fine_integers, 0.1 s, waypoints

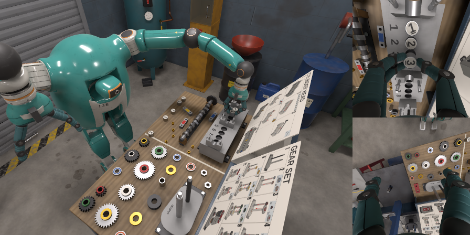R 418 -319 1205, 0 0 -100, 0 100 0, 126, tips 0 -75 146, 12 74 147, -12 74 147. L 604 405 951, 0 -1 -100, 98 21 0, 19, tips 0 18 145, 12 -18 146, -12 -19 146. Base. Camera 901 -341 1629, -49 53 -70, 73 69 1
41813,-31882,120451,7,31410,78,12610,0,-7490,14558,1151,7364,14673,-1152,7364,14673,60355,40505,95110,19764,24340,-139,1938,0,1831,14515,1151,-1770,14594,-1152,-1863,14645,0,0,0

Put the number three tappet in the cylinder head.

41814,-31817,120443,5,31416,17,12610,0,-7487,14559,1152,7360,14675,-1151,7360,14675,60356,40509,93375,19763,24340,-135,477,0,748,14116,1151,-1078,14390,-1151,-978,14352,9,-12,4
